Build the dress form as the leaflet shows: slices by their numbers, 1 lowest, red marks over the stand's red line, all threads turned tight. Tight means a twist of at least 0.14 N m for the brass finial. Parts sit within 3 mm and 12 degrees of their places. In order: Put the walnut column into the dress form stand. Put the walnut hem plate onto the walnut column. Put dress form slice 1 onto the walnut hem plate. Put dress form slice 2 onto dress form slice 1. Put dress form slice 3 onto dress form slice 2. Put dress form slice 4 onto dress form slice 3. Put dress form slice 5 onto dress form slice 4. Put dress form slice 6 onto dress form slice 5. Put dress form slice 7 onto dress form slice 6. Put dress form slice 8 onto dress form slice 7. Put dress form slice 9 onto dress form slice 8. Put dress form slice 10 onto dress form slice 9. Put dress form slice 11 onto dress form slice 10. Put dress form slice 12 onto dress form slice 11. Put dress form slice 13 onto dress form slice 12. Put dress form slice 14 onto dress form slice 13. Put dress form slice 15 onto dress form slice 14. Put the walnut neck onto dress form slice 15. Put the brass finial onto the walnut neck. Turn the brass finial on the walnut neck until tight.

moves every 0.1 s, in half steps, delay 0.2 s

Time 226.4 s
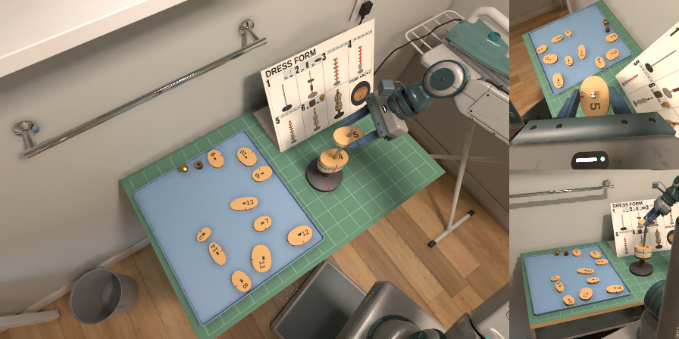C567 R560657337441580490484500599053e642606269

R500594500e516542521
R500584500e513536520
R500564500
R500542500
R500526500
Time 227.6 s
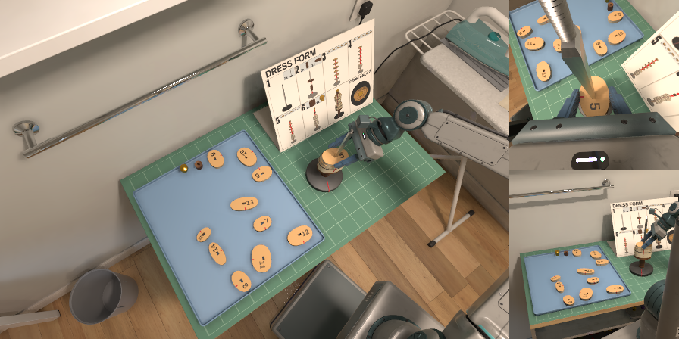C567 R560686337441580490484500599053e646617275

hold
hold
hold
hold
R500478500
R500452500
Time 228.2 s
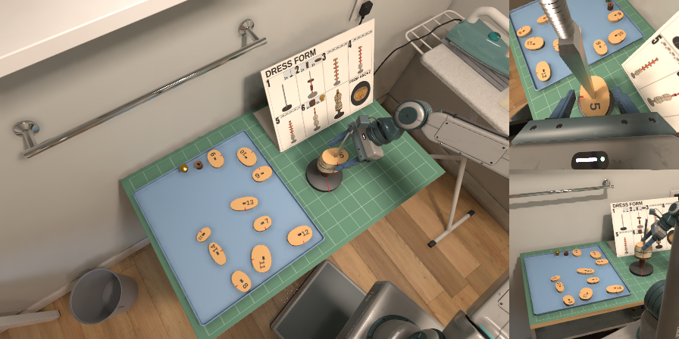C567 R560686337441580490484500599070e646617275

R500426500e493472483
R500406500e492468480
R500388500e487460478
R499378497500498500500e479458479
R499376497503496499500e476460481
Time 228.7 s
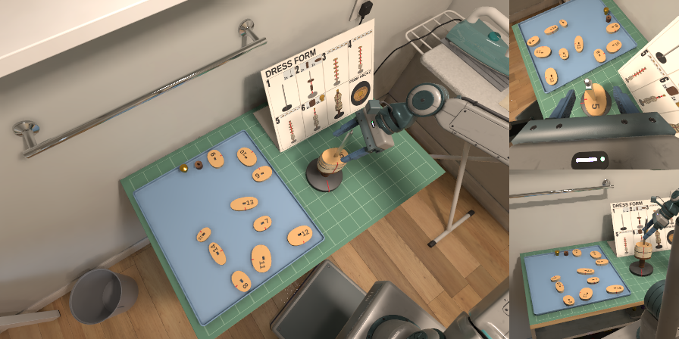C567 R560668337441580491485500599070e645611271

R499384497508490497500e474464485
R496414491521474495500
R490448484532460489500
R488472479536452487500
R484484474537448485500e491490496
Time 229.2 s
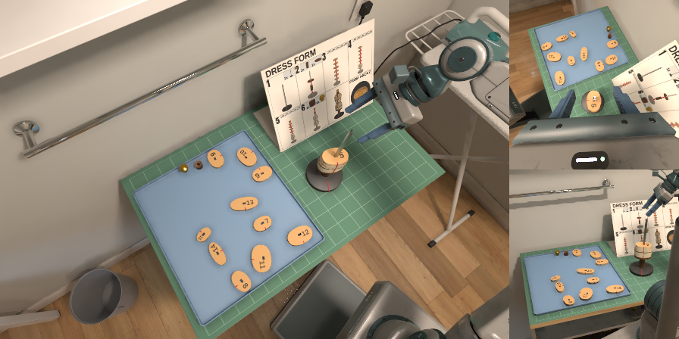C567 R560640336444583492471490595070e639601267

R482494473535448484500
R482500473532448485500
R479506471530446484500
R478510473529446483500e490498506
R476516477527446482500e487502512
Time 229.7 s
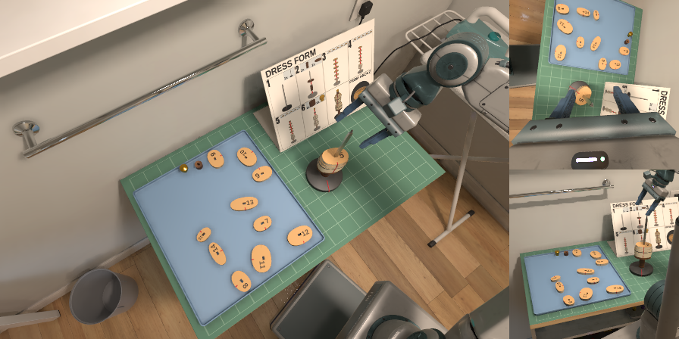C567 R555637329460591497429471564070e636598265

R474522480525444481500e484502514
R470526483522444482500e479504519
R468530484521444481500e477506524
R468536488519444480500e473508527
R466540492517442479500e467508530
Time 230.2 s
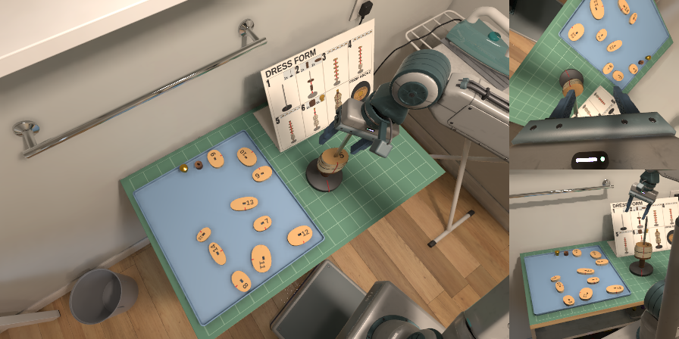C567 R548643323476597502404476512070e632598268

R464544496515442479500e462512535
R462546499513442478500e459516538
R461550503512442477500e454520539
R459554506509442478500e448524541
R460558509507442477500e445528542
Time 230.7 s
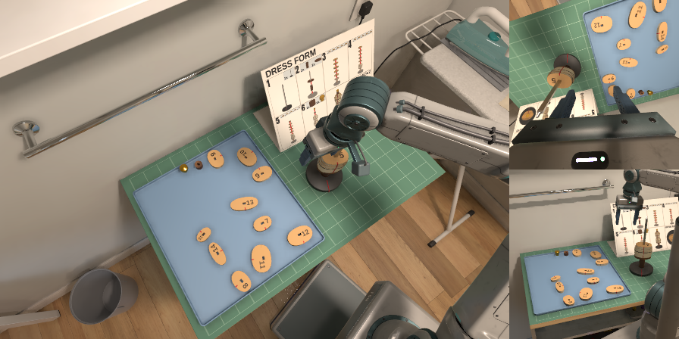C567 R539654322493600507410497457070e622601277

R458562513507442477500e441530542
R456564516505444476500e437534542
R454566520501444476500e430540541
R455570522499444475500e427544539
R456572525497444474500e427546535
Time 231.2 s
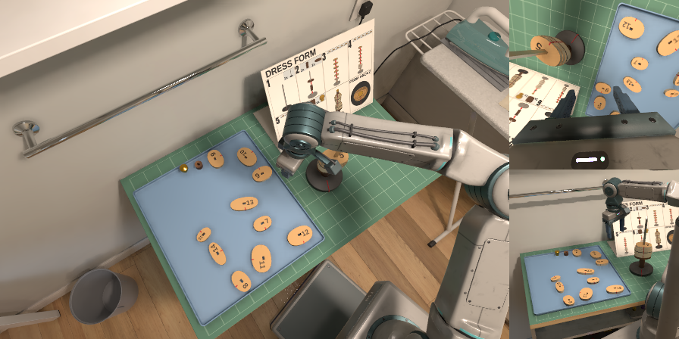C567 R528670325510599513446516417070e607609288

R456572525495446473500e424550531
R456572525495446475500e422552526
R458574526493446474500e423554520
R462572528491448473500e423556515
R467566526490452475500e430550510
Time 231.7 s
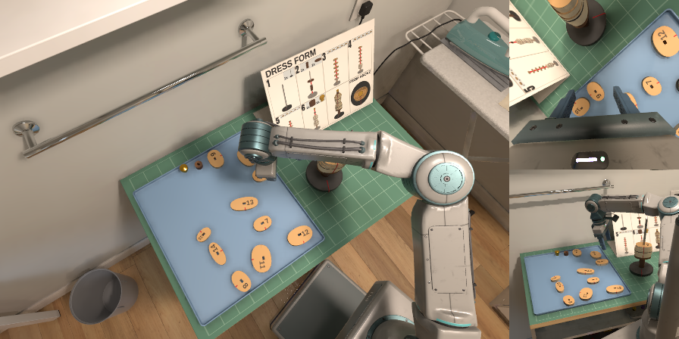C567 R516690332526595517499518402070e586622298

R472558520491456478500e441546506
R482546513492464480500
R488538510493470483500
R492524507495478488500
R496514503496486494500
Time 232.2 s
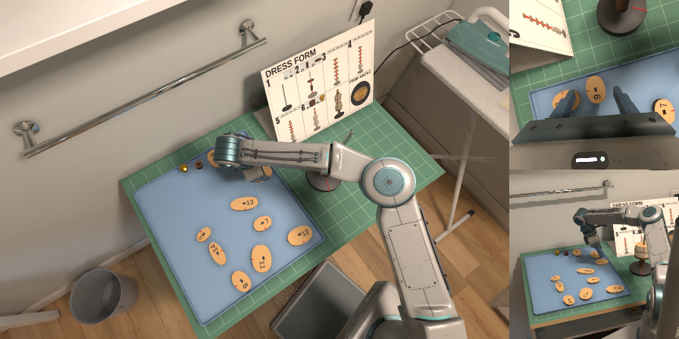C567 R508705338539590521540504408070e569635300

R500504500499494497500
hold
R500500500
hold
hold
hold
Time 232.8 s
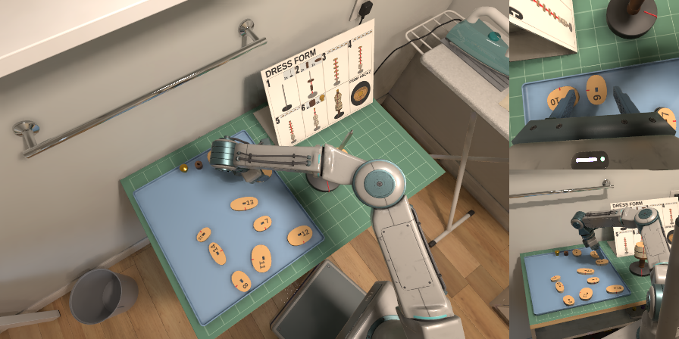C567 R508708338541588523548500412070e565637300

R504508500500500500491
R509518500
R513528502
R513532502
R509534500e507522508
R504532500
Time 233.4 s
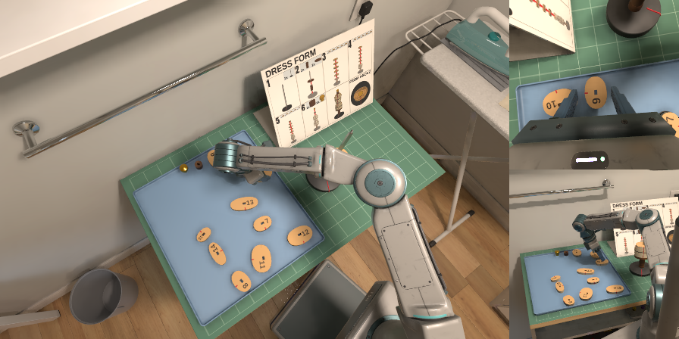C567 R510712339541588523548500412061e566638300

R502526501
R500516500
R500508500
hold
hold
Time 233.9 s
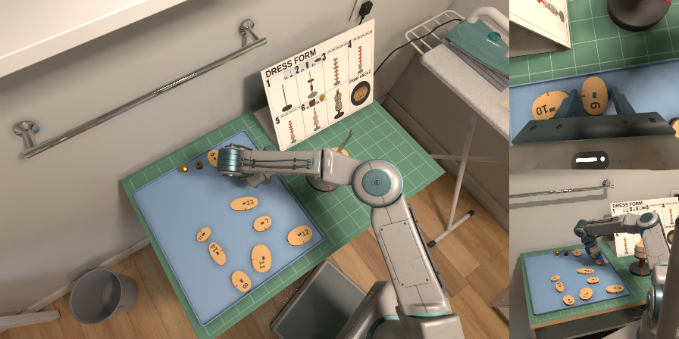C567 R510719339541588523548500412061e567642302

hold
R500500500500500500460
R500500500500500500460
R500500500500500500460
R501500498500500500490
R501500498500500500490
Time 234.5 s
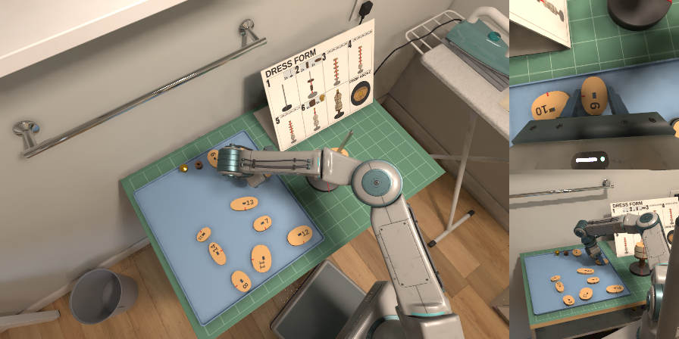C567 R510719339541588523548500412047e567642302

R502500501500500500490
hold
hold
hold
hold
hold
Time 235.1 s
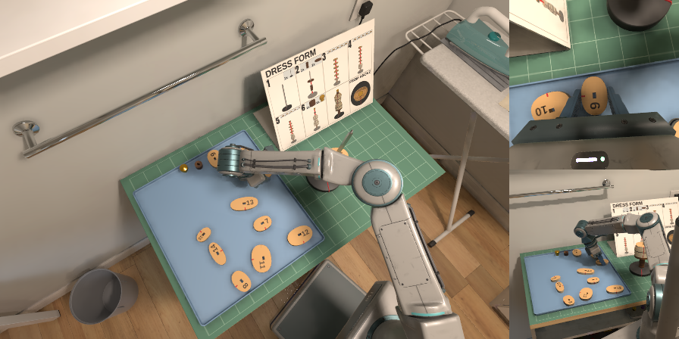C567 R511719339541588523548500412047e567642302

R498478499
R500454500499502502500
R504436502504516509500e518466496
R509430504510532516500e530464497
R516426508513546522500e542460496
R523428512513552527500e552456495
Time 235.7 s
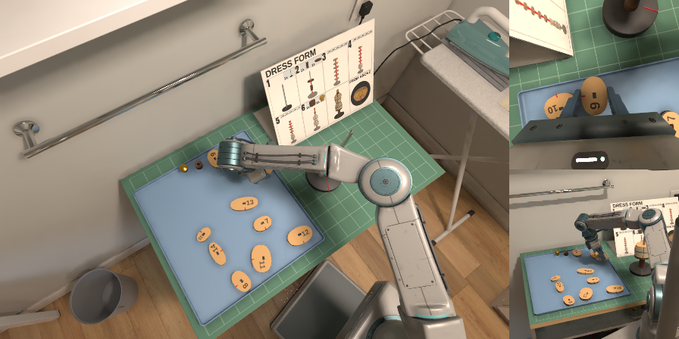C567 R511709339539590522541504409047e569638301

R529434514513554527500e556462495
R533438514512556526500
R535442515510558525500
R537444516509558527500
R537448516507558526500e556474490
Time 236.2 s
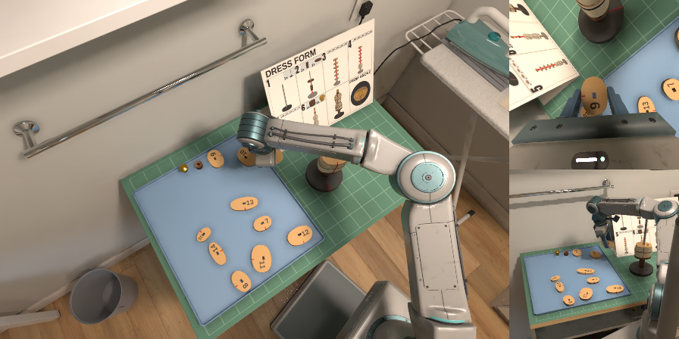C567 R518691342526595517490521403047e582627300

R538448517505558525500e554480491
R538452519502558523500e551480487
R540452518502560523500e547480486
R540454518500560522500
R541456516497560523500
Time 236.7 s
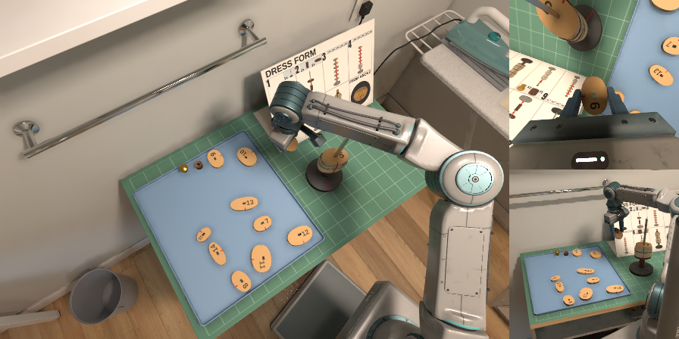C567 R528677347511599513437517424047e597619297

R539456515496560522500
R539458515494560521500e541488485
R539458515492558521500e538492487
R541460516490558520500e534490486
R539460515488560519500e530488484
